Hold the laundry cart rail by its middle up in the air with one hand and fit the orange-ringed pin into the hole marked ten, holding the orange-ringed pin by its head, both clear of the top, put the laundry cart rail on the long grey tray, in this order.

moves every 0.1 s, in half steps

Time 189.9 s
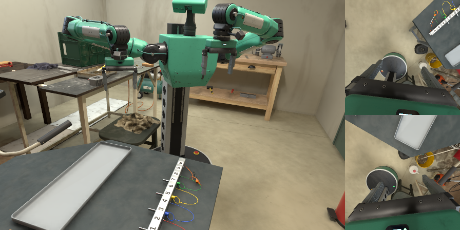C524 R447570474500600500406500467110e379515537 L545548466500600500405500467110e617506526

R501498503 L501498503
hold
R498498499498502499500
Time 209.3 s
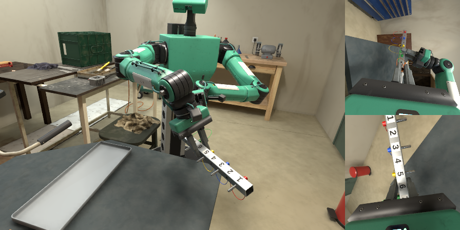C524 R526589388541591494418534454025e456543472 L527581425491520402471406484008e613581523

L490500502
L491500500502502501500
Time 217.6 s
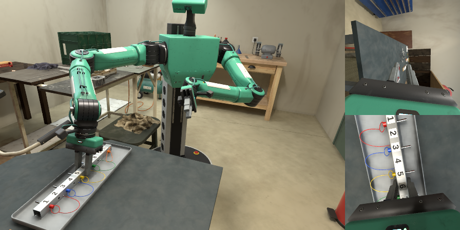C524 R428622399492596474404500528025e400548498 L516581440489520403471406483021e609585524

R494496504
hold
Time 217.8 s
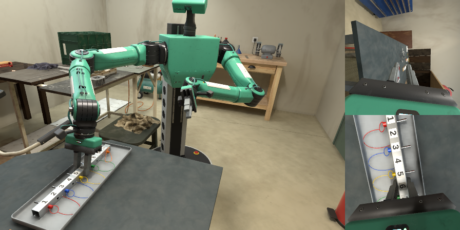C524 R428623399492596473404500528025e400548499 L516581440489520403471406483021e609585524

R500494504
hold
hold
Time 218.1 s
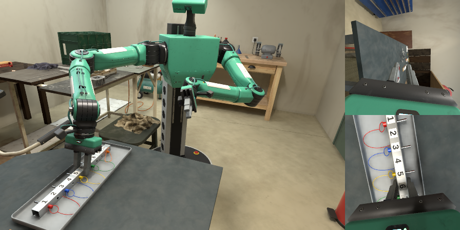C524 R427623399492596473404500528025e399548499 L516581440489520403471406483021e609585524

R501496503
R501498503
R501500503
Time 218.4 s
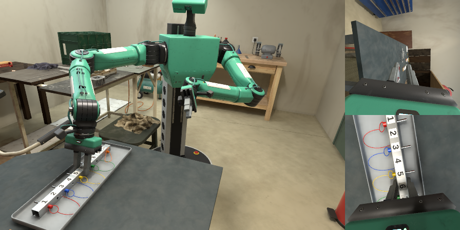C524 R427623399492596473404500528025e400548499 L516581440489520403471406483021e609585524

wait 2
R501494503
hold
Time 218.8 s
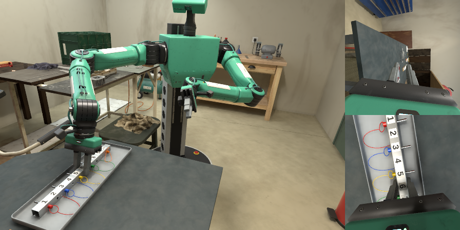C524 R427623399492596473404500528025e400548499 L516581440489520403471406483021e609585524

hold
hold
hold
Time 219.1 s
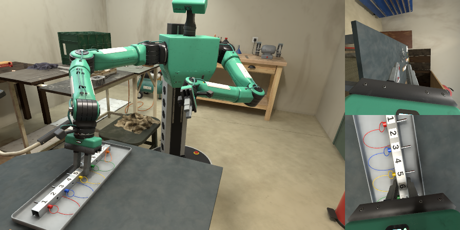C524 R427623399492596473404500528025e399548499 L516581440489520403471406483021e609585524

hold
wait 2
R501496503500500500517
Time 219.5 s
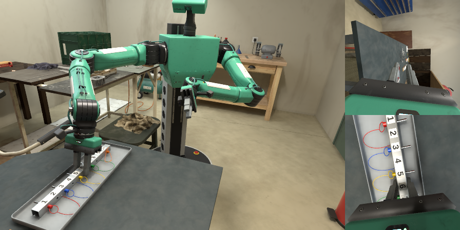C524 R427623399492596473404500528025e399548499 L516581440489520403471406483021e609585524

hold
hold
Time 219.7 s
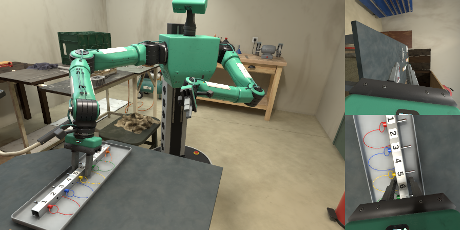C524 R427622399492596473404500528042e400548499 L516581440489520403471406483021e609585524

hold
R503496504
R503490504
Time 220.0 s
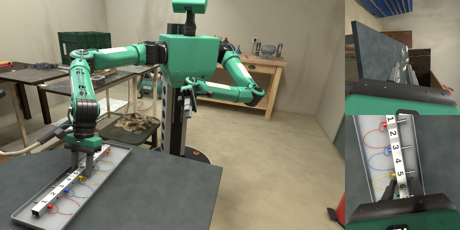C524 R427622399492596474404500528042e400548499 L516581440489520403471406483021e609585524

R501478503
R501454503
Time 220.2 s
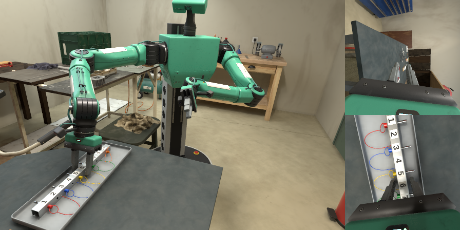C524 R427621399492596474404500528042e399547499 L516581440489520403471406483021e609585524

R501430507
R505410518
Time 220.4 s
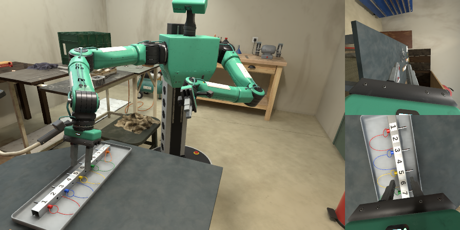C524 R427613399492596473404500528042e398546500 L516581440489520403471406483021e609585524

R512400530
R516410546
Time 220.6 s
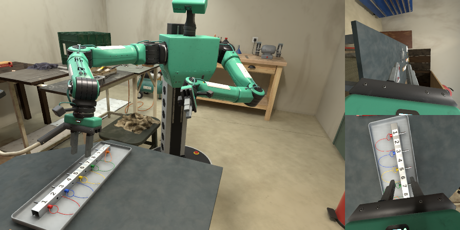C524 R428603402492596473404500528042e395543503 L516581440489520403471406483021e609585524

R517426551e478480527 L501498503
R512450539e488482516
